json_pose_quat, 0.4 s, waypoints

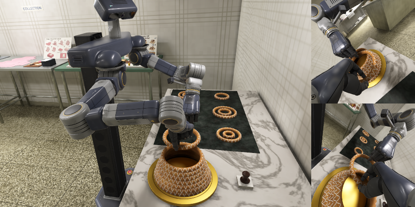R 384 -393 142, 0 1 -100, 14 99 1, 1, tips 15 36 124, 16 60 125, 7 44 66, -10 41 59, -22 41 53. L 404 -259 142, -1 1 -100, 14 99 1, 2, tips 15 -34 124, 16 -58 125, 7 -45 66, -10 -42 58, -22 -41 53. Base. Camera 461 -1017 617, -21 88 -43, 98 21 -5
{"right": {"position": [0.384, -0.393, 0.142], "rotation": [0.000, -0.072, -0.997, -0.005], "gripper": 0.001, "thumb": [0.015, 0.036, 0.124], "index": [0.016, 0.060, 0.125], "middle": [0.007, 0.044, 0.066], "ring": [-0.010, 0.041, 0.059], "little": [-0.022, 0.041, 0.053]}, "left": {"position": [0.404, -0.259, 0.142], "rotation": [0.004, -0.068, -0.998, -0.003], "gripper": 0.002, "thumb": [0.015, -0.034, 0.124], "index": [0.016, -0.058, 0.125], "middle": [0.007, -0.045, 0.066], "ring": [-0.010, -0.042, 0.058], "little": [-0.022, -0.041, 0.053]}, "base": [0.000, 0.000, 0.000]}

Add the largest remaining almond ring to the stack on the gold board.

{"right": {"position": [0.392, -0.464, 0.138], "rotation": [0.001, -0.072, -0.997, -0.001], "gripper": 0.000, "thumb": [0.016, 0.041, 0.123], "index": [0.016, 0.054, 0.124], "middle": [0.007, 0.044, 0.065], "ring": [-0.010, 0.041, 0.058], "little": [-0.021, 0.041, 0.053]}, "left": {"position": [0.412, -0.330, 0.140], "rotation": [0.001, -0.067, -0.998, -0.001], "gripper": 0.000, "thumb": [0.016, -0.038, 0.123], "index": [0.017, -0.052, 0.124], "ring": [-0.010, -0.041, 0.059], "little": [-0.022, -0.041, 0.052]}}
